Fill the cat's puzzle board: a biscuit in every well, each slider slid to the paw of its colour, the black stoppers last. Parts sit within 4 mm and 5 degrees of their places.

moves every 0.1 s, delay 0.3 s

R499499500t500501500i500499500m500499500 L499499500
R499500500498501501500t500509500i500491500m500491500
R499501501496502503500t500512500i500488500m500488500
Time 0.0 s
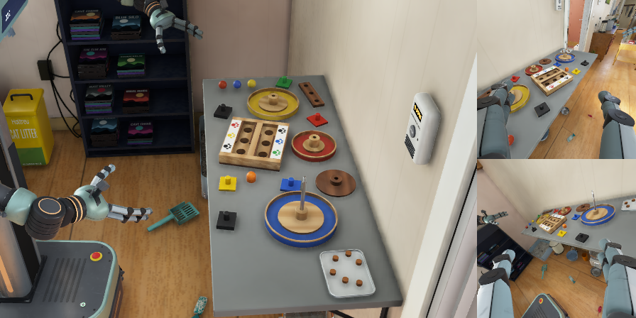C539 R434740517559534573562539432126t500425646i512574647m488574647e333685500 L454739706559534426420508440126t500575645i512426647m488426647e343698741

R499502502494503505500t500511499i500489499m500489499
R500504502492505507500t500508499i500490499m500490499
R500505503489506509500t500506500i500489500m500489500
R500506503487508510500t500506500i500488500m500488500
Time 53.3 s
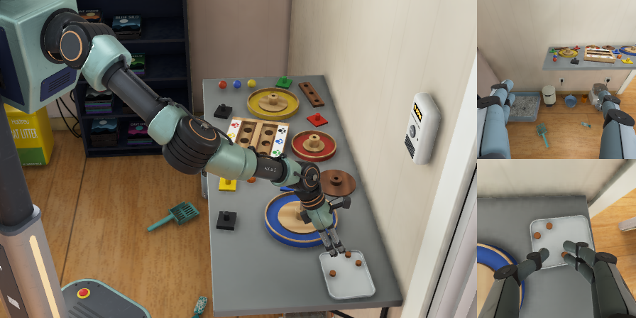C539 R565784511544589486499485401021t500480646i512518647m488519647e476688496 L364754715594534510507508401126t500575645i512426647m488426647e275713641

R499506497
hold
hold
hold
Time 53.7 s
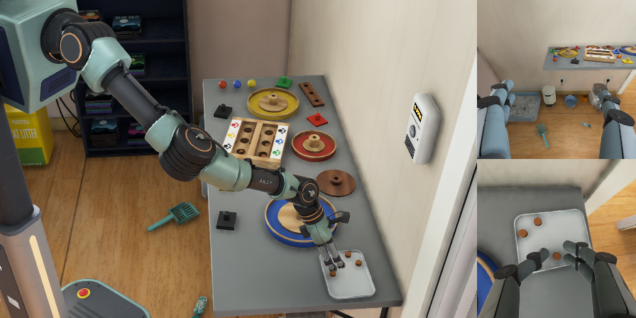C539 R564791507544588484497483401021t500480646i512518647m488519647e474696499 L364754715594534510507508401126t500575645i512426647m488426647e275714641

R499499500
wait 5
R499498500
R498498500
hold
hold
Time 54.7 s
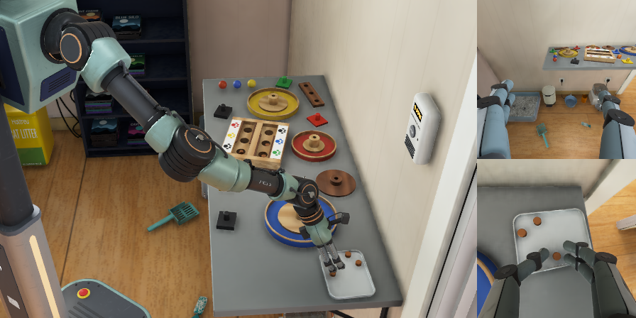C539 R564791507545588484497483401021t500480646i512518647m488519647e473696499 L364754715594534510507508401126t500575645i512426647m488426647e275713641

hold
R498507498500501499500
R497515496
R497518497
R499513498
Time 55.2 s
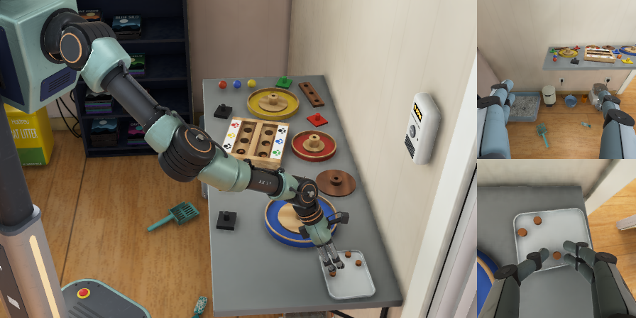C539 R564791507545588484497483401021t500480646i512518647m488519647e473696498 L364754715594534510507508401126t500575645i512426647m488426647e275713641

R498507499
hold
R499499499
hold
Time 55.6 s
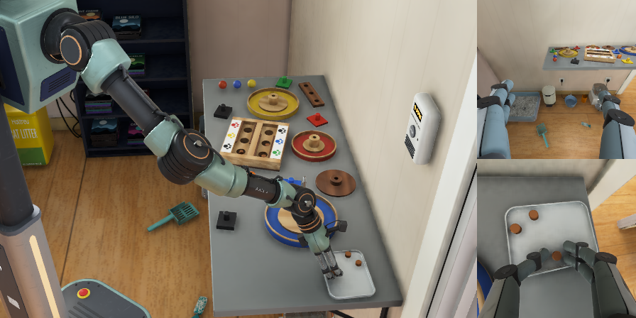C539 R563797506545588483496483402021t500480646i512518647m488519647e472701502 L364754715594534510507508401126t500575645i512426647m488426647e275714641

hold
Rt500504500i500496500m500495500
Rt500505500i500495500m500494500
Rt500505500i500495500m500494500
Rt500505500i500495500m500494500
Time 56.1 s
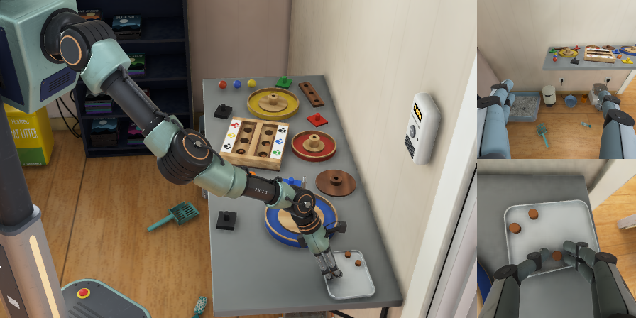C539 R563798506545588483496483402021t500480645i512518647m488519647e472702503 L364754715594534510507508401126t500575645i512426647m488426647e275713641

Rt500501500i500495500m500499499
Ri500495500m500499499
Rt500499500i500495500
Ri500495500
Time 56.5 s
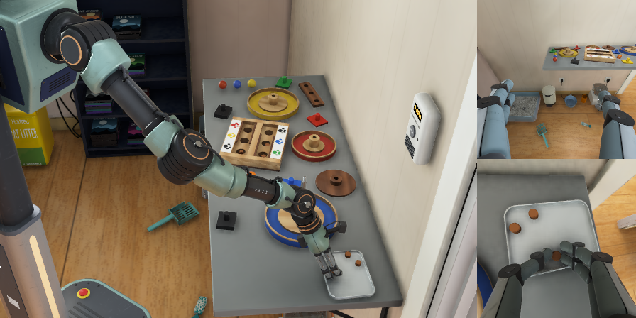C539 R563798506545588483496483402011t500485646i512513647m488513647e472702503 L364754715594534510507508401126t500575645i512426647m488426647e275713641

Rt500503499i500499499m500498499
Rt500505498i500499499m500497499
hold
Rm500496499
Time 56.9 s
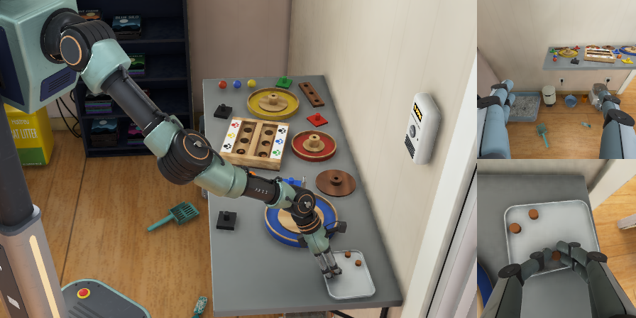C539 R563798506545588483496483402009t500484646i512507647m488513647e472702503 L364754715594534510507508401126t500575645i512426647m488426647e275714641

Rt500503499
hold
hold
R499489500
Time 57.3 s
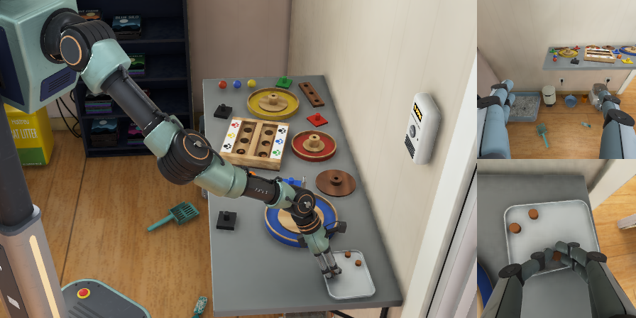C539 R563798506545588483496483402006t500486645i512506646m488514647e472702503 L364754715594534510507508401126t500575645i512426647m488426647e275713641

R500478502
R501467510501499500500
R501463520501498501500
R501462532502497501500
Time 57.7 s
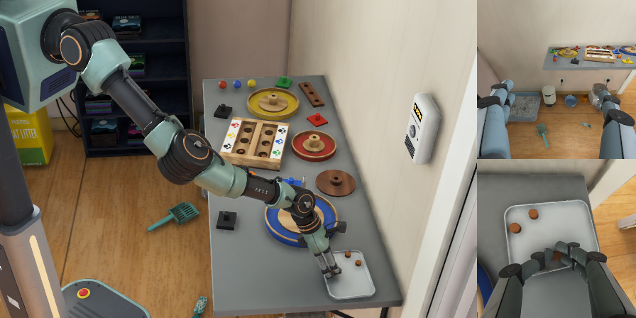C539 R563797506545588483496483402006t500486645i512506646m488513647e472701502 L364754715594534510507508401126t500575645i512426647m488426647e275713641

R501464541503496502500
R501466548503496502500
R501470550503495502500
R500473551504495502500
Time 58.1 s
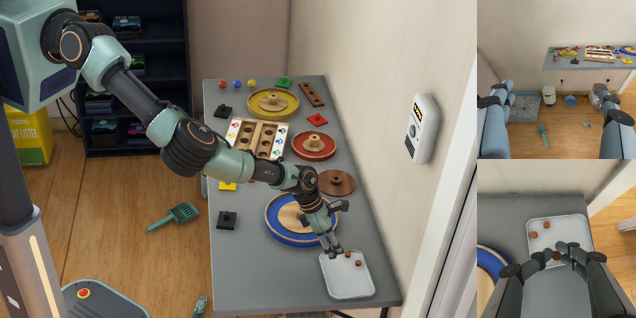C539 R564783514545588485499484401006t500486645i512506646m488513647e476688496 L364754715594534510507508401126t500575645i512426647m488426647e275714641

R498475553504495502500
R495479554503495501500
R493482555503495501500
R490485554503495500500
